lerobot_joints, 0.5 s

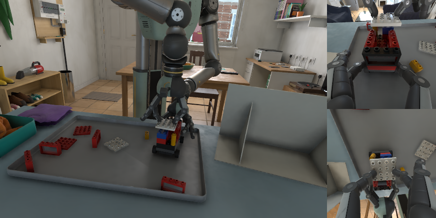R joints 94 48 -114 100 -69 -1 -82, 512 -290 136, -1 0 -100, -72 -69 1, 35, tips 0 -20 145, 23 84 143, 0 33 147, -23 79 145. L joints 16 8 -76 88 19 -27 106, 452 -222 47, 62 -65 -44, -74 -67 -7, 58, tips 0 39 144, 23 -77 145, 0 -36 147, -23 -78 145. Torso joints 788. Base. Camera 984 -638 410, -76 52 -38, 54 84 6
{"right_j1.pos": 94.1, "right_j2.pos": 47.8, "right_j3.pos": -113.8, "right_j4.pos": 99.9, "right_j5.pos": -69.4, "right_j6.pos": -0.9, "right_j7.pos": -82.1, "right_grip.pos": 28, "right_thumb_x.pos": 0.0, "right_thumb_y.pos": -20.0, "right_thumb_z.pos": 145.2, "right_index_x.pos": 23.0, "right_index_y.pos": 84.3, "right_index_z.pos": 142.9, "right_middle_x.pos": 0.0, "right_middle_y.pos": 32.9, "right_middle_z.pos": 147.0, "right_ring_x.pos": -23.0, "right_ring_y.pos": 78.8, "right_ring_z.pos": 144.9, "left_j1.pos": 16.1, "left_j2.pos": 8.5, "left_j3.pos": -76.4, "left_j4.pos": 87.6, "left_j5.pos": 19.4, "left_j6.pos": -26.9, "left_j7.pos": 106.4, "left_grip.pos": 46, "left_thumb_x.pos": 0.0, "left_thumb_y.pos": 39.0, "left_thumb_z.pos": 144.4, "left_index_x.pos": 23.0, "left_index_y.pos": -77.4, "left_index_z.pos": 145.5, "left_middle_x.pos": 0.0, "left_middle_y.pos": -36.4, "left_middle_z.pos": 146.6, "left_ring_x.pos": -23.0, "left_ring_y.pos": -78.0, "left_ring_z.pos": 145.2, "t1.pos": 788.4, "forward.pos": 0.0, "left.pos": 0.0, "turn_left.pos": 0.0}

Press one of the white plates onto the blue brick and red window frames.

{"right_j1.pos": 92.4, "right_j2.pos": 46.8, "right_j3.pos": -113.8, "right_j4.pos": 97.8, "right_j5.pos": -67.9, "right_j6.pos": -0.9, "right_j7.pos": -82.1, "right_grip.pos": 16, "right_thumb_x.pos": 0.0, "right_thumb_y.pos": -6.0, "right_thumb_z.pos": 140.4, "right_index_x.pos": 23.0, "right_index_y.pos": 88.7, "right_index_z.pos": 139.9, "right_middle_x.pos": 0.0, "right_middle_y.pos": 11.1, "right_middle_z.pos": 141.1, "right_ring_x.pos": -23.0, "right_ring_y.pos": 78.4, "right_ring_z.pos": 145.1, "left_j1.pos": 16.2, "left_j2.pos": 8.5, "left_j3.pos": -76.5, "left_j4.pos": 87.5, "left_j5.pos": 19.4, "left_j6.pos": -26.9, "left_j7.pos": 106.3, "left_grip.pos": 34, "left_thumb_x.pos": 0.0, "left_thumb_y.pos": 20.8, "left_thumb_z.pos": 140.2, "left_index_x.pos": 23.0, "left_index_y.pos": -78.1, "left_index_z.pos": 144.9, "left_middle_x.pos": 0.0, "left_middle_y.pos": -8.6, "left_middle_z.pos": 140.3, "left_ring_x.pos": -23.0, "left_ring_y.pos": -78.2, "left_ring_z.pos": 144.9, "t1.pos": 788.3, "forward.pos": -0.2, "left.pos": 0.0, "turn_left.pos": 0.0}
